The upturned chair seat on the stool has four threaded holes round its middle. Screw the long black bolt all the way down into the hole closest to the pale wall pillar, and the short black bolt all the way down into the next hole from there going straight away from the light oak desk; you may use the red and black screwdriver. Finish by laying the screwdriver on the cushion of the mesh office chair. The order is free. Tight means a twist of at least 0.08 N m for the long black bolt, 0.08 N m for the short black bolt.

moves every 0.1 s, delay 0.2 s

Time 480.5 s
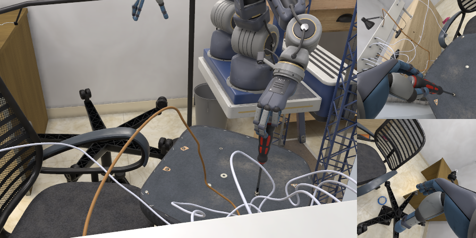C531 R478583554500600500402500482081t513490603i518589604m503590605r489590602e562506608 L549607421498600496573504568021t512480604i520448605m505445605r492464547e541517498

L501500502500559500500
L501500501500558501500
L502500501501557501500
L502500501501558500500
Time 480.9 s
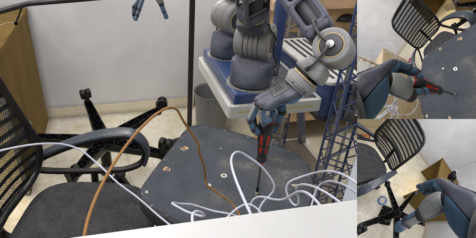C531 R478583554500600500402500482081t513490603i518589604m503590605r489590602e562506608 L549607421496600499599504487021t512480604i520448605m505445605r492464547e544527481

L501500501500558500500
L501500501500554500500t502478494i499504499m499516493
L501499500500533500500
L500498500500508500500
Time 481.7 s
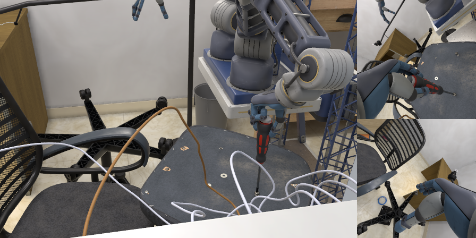C531 R478583554500600500402500482081t513490603i518589604m503590605r489590602e562506608 L549607422496600502574504433021t514480605i520447605m505445605r492464547e544535473

L500498500499442501500
L500498500500442500500
L500498500500442500500
L500499500500443500500
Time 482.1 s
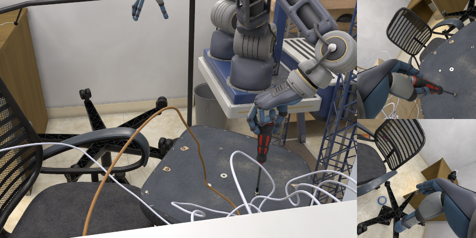C531 R478583554500600500402500482081t513490603i518589604m503590605r489590602e562506608 L549607421496600498599504515021t513479604i519447605m505445605r492464547e543524486

L501499500500443500500
L502499500500446500500
L502499500499466500500
L501500500499492500500
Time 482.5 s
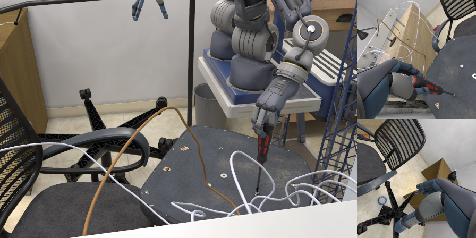C531 R478583554500600500402500482081t513490603i518589604m503590605r489590602e562506608 L549607421498600496554505584021t513479604i519447605m505445605r492464547e540515504

L500501499500523499500
L500500500500547499500t499479493i500505499
L501500501500557500500
L501500502500559500500
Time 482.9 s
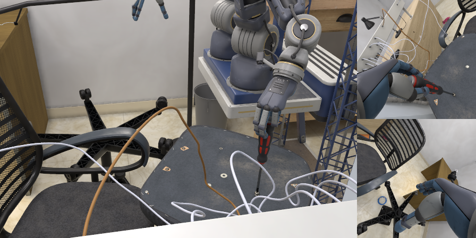C531 R478583554500600500402500482081t513490603i518589604m503590605r489590602e562506608 L549607421498600496573504568021t513479604i520447605m505445605r492464547e541517498

L502500502500559500500
L502500501501558501500
L502500501501558500500
L501500501500558500500
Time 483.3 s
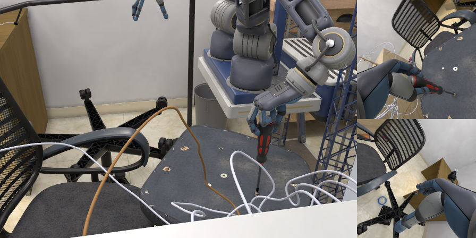C531 R478583554500600500402500482081t513490603i518589604m503590605r489590602e562506608 L549607421496600499599504487021t513479604i520448605m505445605r492464547e544527481

L501500501500558500500
L501500501501554500500
L501500500501533500500
L501500500500512500500
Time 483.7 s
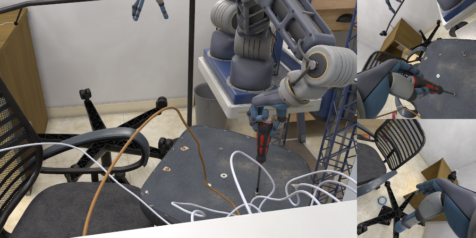C531 R478583554500600500402500482081t513490603i518589604m503590605r489590602e562506608 L549608422497600503556504417021t513479604i520448605m505445605r492464547e543537471

hold
hold
L500499501
L500498501500495500500
L500498500500475500500
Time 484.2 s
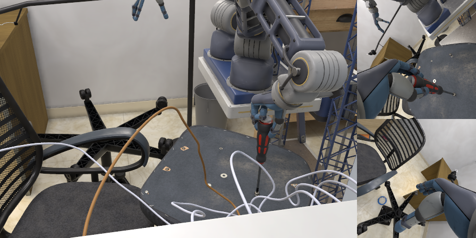C531 R478583554500600500402500482081t513490603i518589604m503590605r489590602e562506608 L549608422497600504546504412021t513479604i520448605m505445605r492464547e542538470

L501498500500454501500
L501498501499444501500
L500498501499442500500
L500498500500442500500
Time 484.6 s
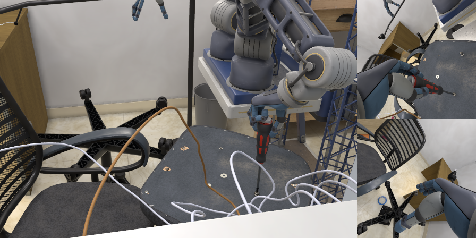C531 R478583554500600500402500482081t513490603i518589604m503590605r489590602e562506608 L549607422496600502581505442021t512479604i520448605m505445605r492464547e545532475

L500498499500443500500
L500498500500443500500
L501498500500442500500
L501499500500442500500
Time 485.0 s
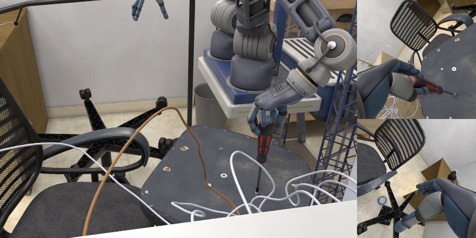C531 R478583554500600500402500482081t513490603i518589604m503590605r489590602e562506608 L548607421496600498597504525021t512479604i520448605m505445605r492464547e542521490

L501499500499446500500
L502500500499467500500
L502501500500493500500
L501500500500523499500
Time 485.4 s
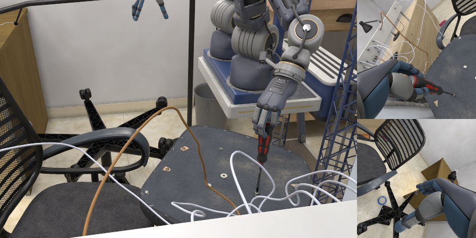C531 R478583554500600500402500482081t513490603i518589604m503590605r489590602e562506608 L549607421498600495549505587021t512479604i520448605m505445605r492464547e540514505

L500500500500546499500
L501500501500556500500
L501500502500559500500
L501500501500559500500
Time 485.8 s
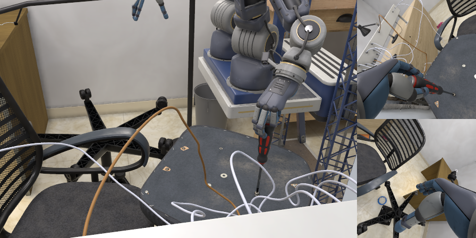C531 R478583554500600500402500482081t513490603i518589604m503590605r489590602e562506608 L549608421497600496580504560021t512479604i520448605m505445605r492464547e542519494

L501500501500558500500
L502500501501558500500
L502500501501558500500
L501500501501558500500
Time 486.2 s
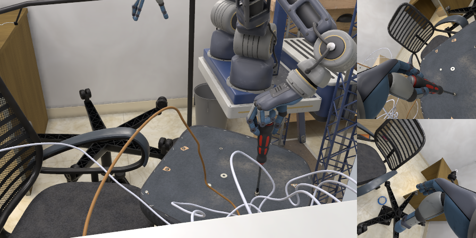C531 R478583554500600500402500482081t513490603i518589604m503590605r489590602e562506608 L549608422496600499597504477021t512479604i520448605m505445605r492464547e545530477

L501500501500554500500
L501499500500533501500
L500498500500508501500
L500498501500478500500
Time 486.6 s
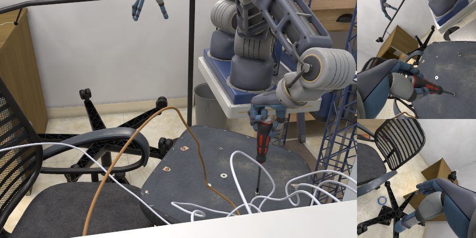C531 R478583554500600500402500482081t513490603i518589604m503590605r489590602e562506608 L549608422497600503550504414021t512479604i520448605m505445605r492464547e543538470

L500498501500454500500
L501498500500443500500
L500498500500441500500
L500498500499442500500
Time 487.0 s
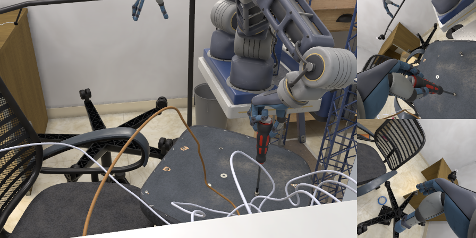C531 R478583554500600500402500482081t513490603i518589604m503590605r489590602e562506608 L549608422496600502581505442021t512479604i520448605m505445605r492464547e545533475

L500498500499442500500
L500498500500442500500
L501498500500443500500
L501499500500443500500
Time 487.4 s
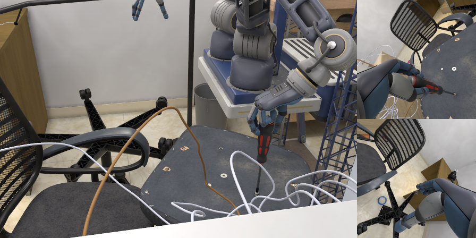C531 R478583554500600500402500482081t513490603i518589604m503590605r489590602e562506608 L549607421496600497597504526021t512479604i520448605m505445605r492464547e542521490

L501499500500446500500
L502500500499466500500
L502501500499492500500
L501500500500523499500i498505499m499517492
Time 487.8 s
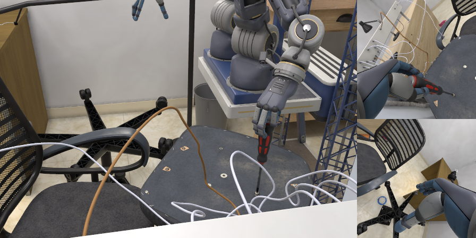C531 R478583554500600500402500482081t513490603i518589604m503590605r489590602e562506608 L549607421498600496549505587021t512479604i520448605m505445605r492464547e540514505

L500500500500547499500
L501500501500557500500
L501500502500559500500
L501500502500559500500
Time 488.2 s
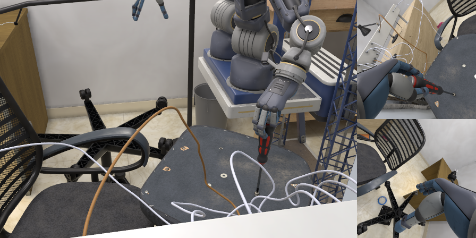C531 R478583554500600500402500482081t513490603i518589604m503590605r489590602e562506608 L549608421497600496580505560020t512479604i519448605m503445605r492464547e542519494

L502500501501558500500
L502500501501558500500
L501500501500558500500
L501500501500558500500
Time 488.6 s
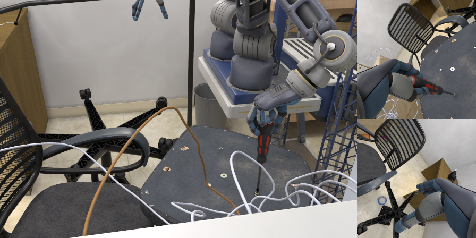C531 R478583554500600500402500482081t513490603i518589604m503590605r489590602e562506608 L549608422496600500597504477020t512479604i519448605m503445605r492464547e545530477

L501500500501554500500
L501500500501533500500
L501500500500511501500
L501500501
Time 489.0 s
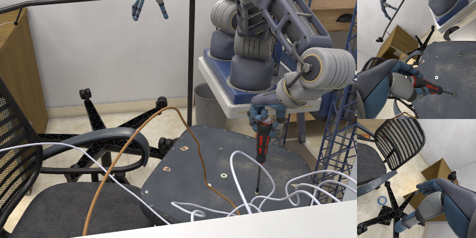C531 R478583554500600500402500482081t513490603i518589604m503590605r489590602e562506608 L549608422497600504550505414020t513479604i519448605m503445605r492463547e543538470

L500500501500500500500
hold
hold
L501499500t499479493m501517491
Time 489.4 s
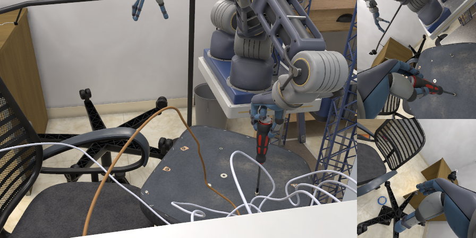C531 R478583554500600500402500482081t513490603i518589604m503590605r489590602e562506608 L549608422497600504547505412020t513479604i519448605m503445605r492463547e542538470

L501498500500496500500
L501498501499476500500
L500498501499454500500
L500498500500443501500
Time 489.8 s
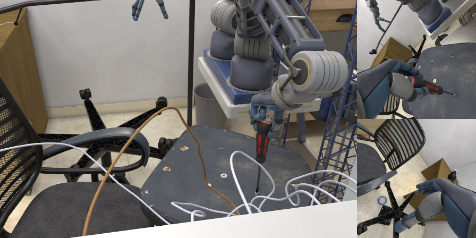C531 R478583554500600500402500482081t513490603i518589604m503590605r489590602e562506608 L549608422497600504552505415020t512480604i519448605m503445605r492463547e543537471

L500498500500442501500
L500498500500442500500t498479494
L500498500500442500500
L500498500499443500500
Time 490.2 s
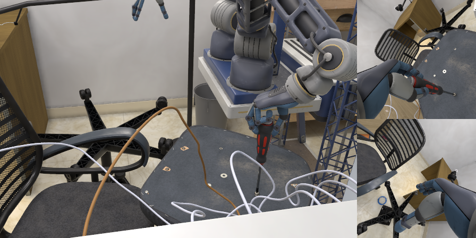C531 R478583554500600500402500482081t513490603i518589604m503590605r489590602e562506608 L549608421495600500598505482020t512480604i519448605m503445605r492463547e544527481

L501498500499443500500
L501499500500442500500
L502499500500446500500
L502500500499467500500
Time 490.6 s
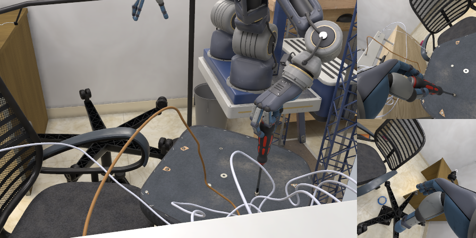C531 R478583554500600500402500482081t513490603i518589604m503590605r489590602e562506608 L549607421497600496577505564021t511480604i519448605m503446605r492463547e541517499

L501501500499492500500
L501500500500522499500
L500500500500547499500
L501500500500557500500
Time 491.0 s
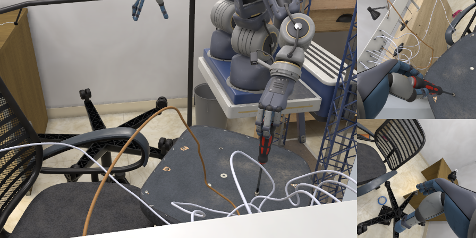C531 R478583554500600500402500482081t513490603i518589604m503590605r489590602e562506608 L549608421498600495551505586021t511480604i519449605m503446605r492463547e540515503

L501500501500559500500
L502500502500559500500
L502500502500559501500
L502500501500559501500
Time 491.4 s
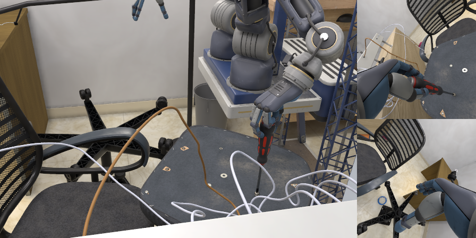C531 R478583554500600500402500482081t513490603i518589604m503590605r489590602e562506608 L548608421497600498598504521021t511480604i519449605m503446605r492463547e544524485

L502500501500558500500
L501500501500558500500
L501500500501554500500t500478493m502516492
L501499500501533500500
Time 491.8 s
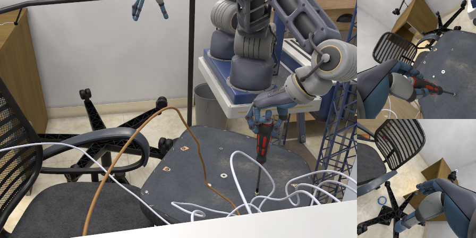C531 R478583554500600500402500482081t513490603i518589604m503590605r489590602e562506608 L549608422496600501578504438020t511480604i519449605m503446605r492463547e544535473

L501498501500508500500
L500498501499478500500m499515493
L500498500500454501500
L500498500500443501500
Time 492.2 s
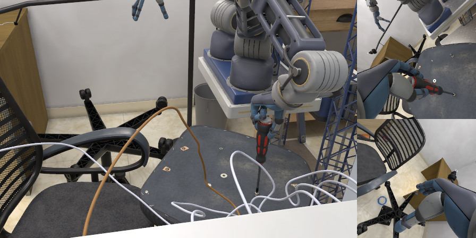C531 R478583554500600500402500482081t513490603i518589604m503590605r489590602e562506608 L549608422497600503552504415021t510481604i519449605m506445605r492463547e543537471

L500498500500441500500t502478493
L500498500500442500500
L501498500499442501500
L500499500499442500500
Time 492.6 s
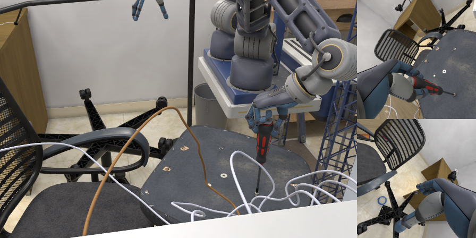C531 R478583554500600500402500482081t513490603i518589604m503590605r489590602e562506608 L549608421496600500598504482021t510480604i519449605m505445605r492463547e544527481

L500499500500443500500t503478493i499504498
L501498500500443500500
L502498500500446500500
L502500500499466500500
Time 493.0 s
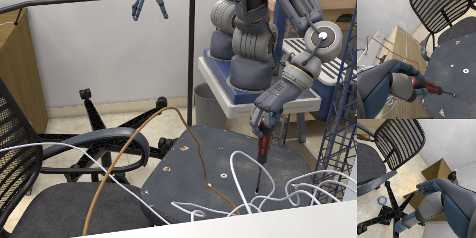C531 R478583554500600500402500482081t513490603i518589604m503590605r489590602e562506608 L548608421497600496577505563021t510480604i519449605m505445605r492463547e541517499

L501501500499492500500
L501500500500523499500
L500500500500547499500
L501500500500557500500
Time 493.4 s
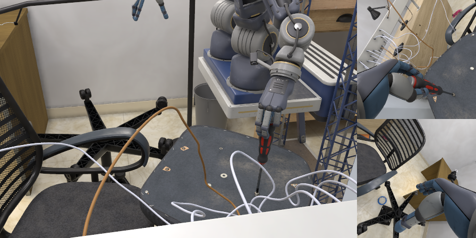C531 R478583554500600500402500482081t513490603i518589604m503590605r489590602e562506608 L549608421498600495551505586021t511480604i519448605m505445605r492463547e540515502

L501500501500558500500
L502500502500559500500
L502500502500559501500
L502500501501558501500
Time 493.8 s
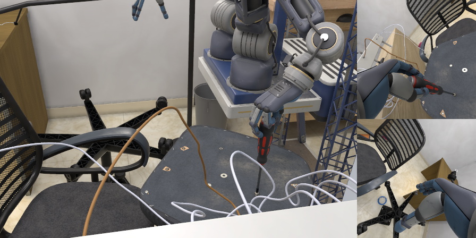C531 R478583554500600500402500482081t513490603i518589604m503590605r489590602e562506608 L548608421496600497598504520021t512480604i519448605m505445605r492463547e544525485

L501500501501557500500
L501500501500558500500
L501500501500554500500
L501500500500533500500
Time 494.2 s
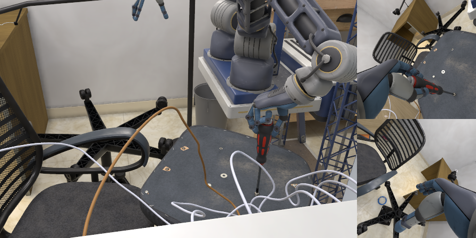C531 R478583554500600500402500482081t513490603i518589604m503590605r489590602e562506608 L549608422496600502578504438021t512480604i519448605m505445605r492463547e544535472

L501500500500512500500
L501500501t502478493
hold
L500499501
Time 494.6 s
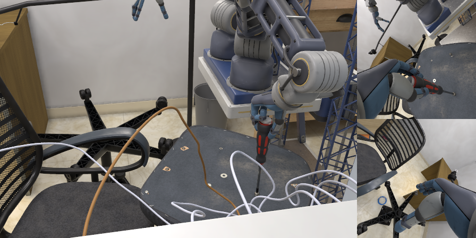C531 R478583554500600500402500482081t513490603i518589604m503590605r489590602e562506608 L549608422497600503546504411021t512480604i519448605m505445605r492463547e542538470

hold
L501498501500495500500
L500498501500475500500
L500498500500454501500
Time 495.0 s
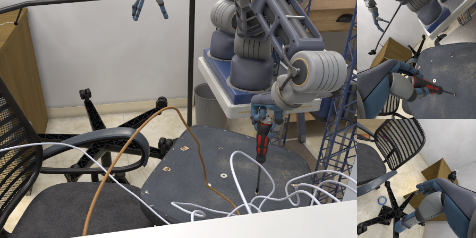C531 R478583554500600500402500482081t513490603i518589604m503590605r489590602e562506608 L549608422497600503549504413021t512480604i519448605m505445605r492463547e542538470

L501498500500444501500
L500498500500442500500
L500498500500442500500
L500498500500443500500
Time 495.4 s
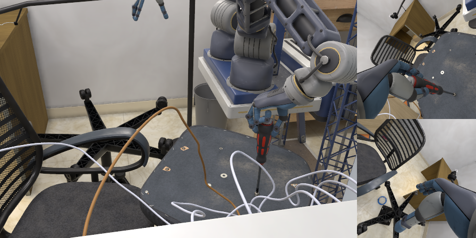C531 R478583554500600500402500482081t513490603i518589604m503590605r489590602e562506608 L549608422496600500596504471021t512480604i519448605m505445605r492463547e544530478

L500498500500443500500
L500498500499442500500
L501499500499442500500
L502499500500447500500
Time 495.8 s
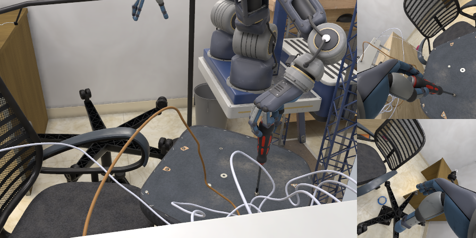C531 R478583554500600500402500482081t513490603i518589604m503590605r489590602e562506608 L548608421497600496583505555021t512480604i519448605m505445605r492463547e541519495

L502500500500467500500
L501500500499492500500
L501500500500522500500
L500500500500546499500
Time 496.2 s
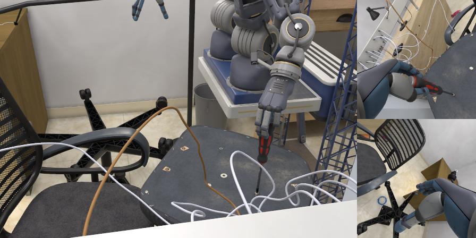C531 R478583554500600500402500482081t513490603i518589604m503590605r489590602e562506608 L549608421498600495547505588021t512480604i519448605m505445605r492464547e540515505

L501500501500557500500
L501500502500559500500
L502500501500559500500
L501500501500559501500
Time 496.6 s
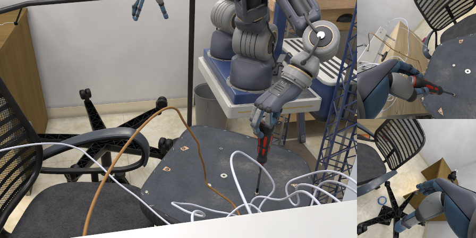C531 R478583554500600500402500482081t513490603i518589604m503590605r489590602e562506608 L549608421497600497595504531021t513480604i519448605m505445605r492463547e543522489

L502500501501558501500
L501500501501557500500
L501500501500557500500
L501500501500554500500
